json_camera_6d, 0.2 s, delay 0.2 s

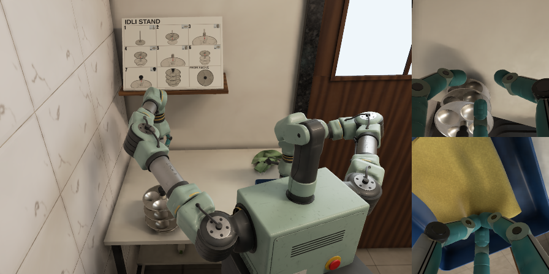R 347 216 1390, 10 86 50, 86 -33 39, 0, tips 0 -7 146, 7 1 148, -8 7 147. L -185 63 1351, 2 86 51, 63 -40 66, 39, tips 0 27 147, 24 -14 146, -24 -14 147. Base. Camera 959, -2 -86 -51
{"right": {"position": [0.347, 0.216, 1.390], "rotation": [-0.504, -0.394, 0.769, 0.858, -0.329, 0.394], "gripper": 0.000, "thumb": [0.000, -0.007, 0.146], "index": [0.007, 0.001, 0.148], "middle": [-0.008, 0.007, 0.147]}, "left": {"position": [-0.185, 0.063, 1.351], "rotation": [-0.777, -0.309, 0.548, 0.629, -0.403, 0.665], "gripper": 0.039, "thumb": [0.000, 0.027, 0.147], "index": [0.024, -0.014, 0.146], "middle": [-0.024, -0.014, 0.147]}, "base": [0.000, 0.000, 0.000]}

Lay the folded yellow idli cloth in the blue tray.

{"right": {"position": [0.360, 0.246, 1.407], "rotation": [-0.503, -0.394, 0.769, 0.858, -0.337, 0.388], "gripper": 0.000, "thumb": [0.000, -0.003, 0.145], "index": [-0.003, -0.002, 0.142], "middle": [-0.002, 0.001, 0.143]}, "left": {"position": [-0.185, 0.063, 1.351], "rotation": [-0.777, -0.309, 0.549, 0.629, -0.404, 0.664], "gripper": 0.040, "thumb": [0.000, 0.028, 0.147], "index": [0.024, -0.014, 0.147], "middle": [-0.024, -0.014, 0.147]}, "base": [0.000, 0.000, 0.000]}
